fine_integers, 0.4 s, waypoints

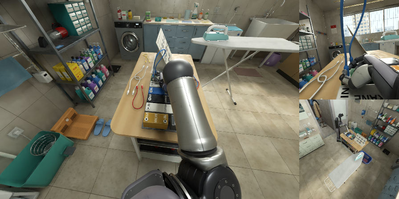R 658 -357 845, 80 40 -44, 54 -80 27, 2, tips 22 29 91, 16 50 93, 5 38 53, -9 36 47. Base. Head -28 48. Camera 121 -39 1286, 59 -32 -74, -47 -88 0
65757,-35682,84461,-24148,-9711,-16086,182,2207,2929,9090,1551,4990,9253,503,3753,5266,-852,3584,4706,0,0,0,-4938,8364

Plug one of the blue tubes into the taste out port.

65785,-35640,84536,-24181,-9650,-15960,1178,1810,2172,9093,1398,5781,9159,503,3653,5666,-852,3484,5106,-5,-7,3,-4921,8360
